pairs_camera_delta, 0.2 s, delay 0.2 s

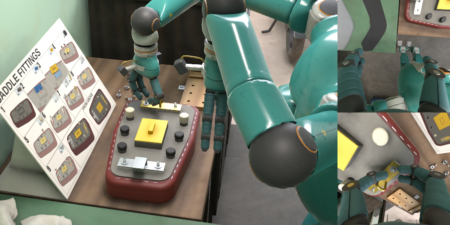R -60 -32 1526, -1 83 56, -60 -45 66, 19, tips 0 -20 129, 12 16 130, -12 16 130. L 91 17 1091, -1 83 56, 18 -55 82, 126, tips 0 75 145, 12 -74 147, -12 -74 147. Base. Camera 912, 1 -83 -56

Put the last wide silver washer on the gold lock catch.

R: position x=+41 y=-73 z=+19 rotation rx=-0.6 ry=+19.3 rz=+13.5 grip=+3 index index_x=+0 index_y=+2 index_z=+0 middle middle_x=+0 middle_y=+2 middle_z=+0 | L: position x=+0 y=+0 z=+0 | base forward=+0 left=+0 turn_left=+0.0
